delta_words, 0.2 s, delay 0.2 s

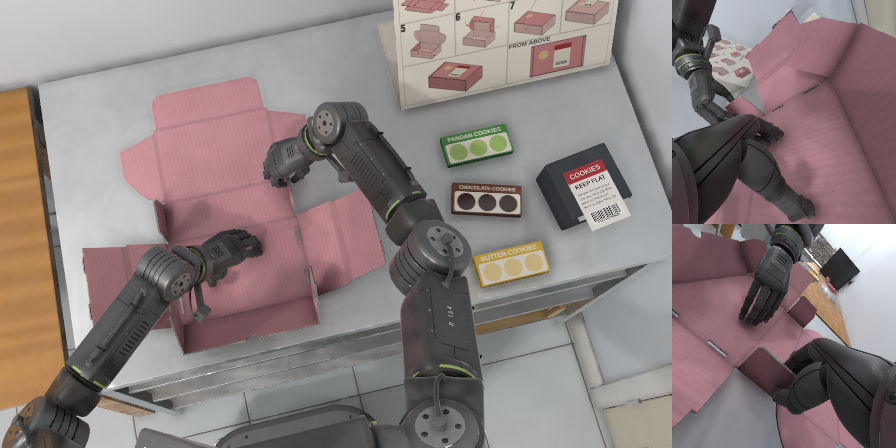R -84 1357 496, 0 100 0, -97 0 -23, 8, tips 13 31 102, 17 51 104, 3 53 104, -10 55 102, -23 57 92. L -180 1389 343, 2 100 3, -79 3 -61, 81, tips 13 10 102, 18 -89 104, 4 -89 105, -10 -90 102, -24 -88 86. Base. Camera 1402, 0 96 29, 100 0 0

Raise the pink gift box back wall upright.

R down 1 away 2 tipaway 0 open 10t499493503i500503502m500502501r500500500l500499500 L left 2 down 14 near 1 tipnear 2 tipleft 1 close 9t500497500i500500500m497503502r500501500l500500500 B500500500
